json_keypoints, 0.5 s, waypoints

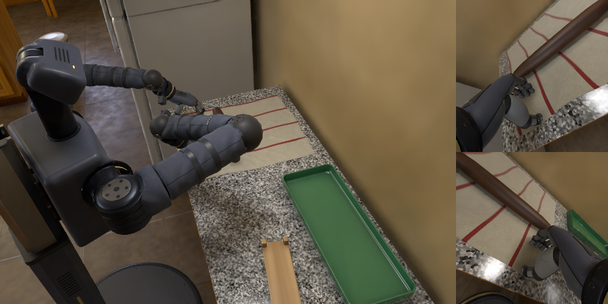R 415 8 815, 1 0 -100, 90 -43 1, 51, tips 15 14 124, 21 79 125, 4 80 125, -13 80 122, -28 82 110. L 520 235 815, 0 0 -100, -90 43 0, 50, tips 15 -14 124, 21 -79 125, 4 -79 125, -12 -80 122, -28 -82 109. Base. Camera -79 -853 1723, 43 62 -66, 78 -63 -8
{"right": {"points": [414.2, 7.5, 934.7, 383.3, 22.8, 814.5, 446.9, -7.7, 815.0], "thumb": [15.2, 14.1, 123.9], "index": [20.8, 79.3, 125.5], "middle": [3.7, 79.9, 125.1], "ring": [-12.6, 79.9, 121.7], "little": [-27.7, 82.3, 109.7]}, "left": {"points": [519.2, 234.7, 934.6, 487.9, 249.9, 814.5, 551.2, 219.5, 814.7], "thumb": [14.5, -13.9, 124.0], "index": [20.9, -79.4, 125.1], "middle": [4.1, -78.9, 124.9], "ring": [-12.4, -80.0, 121.6], "little": [-27.6, -81.6, 109.3]}, "base": [0.0, 0.0, 0.000]}

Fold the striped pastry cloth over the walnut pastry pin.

{"right": {"points": [415.4, 7.6, 928.7, 393.8, 17.5, 808.7, 436.6, -2.9, 808.7], "thumb": [15.2, 19.1, 123.9], "index": [20.8, 72.3, 125.5], "middle": [3.7, 71.2, 125.1], "ring": [-12.6, 70.5, 121.7], "little": [-27.7, 76.7, 109.7]}, "left": {"points": [520.0, 235.6, 929.6, 498.7, 245.7, 809.6, 541.3, 225.2, 809.6], "thumb": [14.6, -19.9, 124.0], "index": [20.9, -71.1, 125.1], "middle": [4.1, -71.3, 124.9], "ring": [-12.4, -70.6, 121.7], "little": [-27.7, -72.6, 109.3]}, "base": [0.2, 0.0, 0.000]}
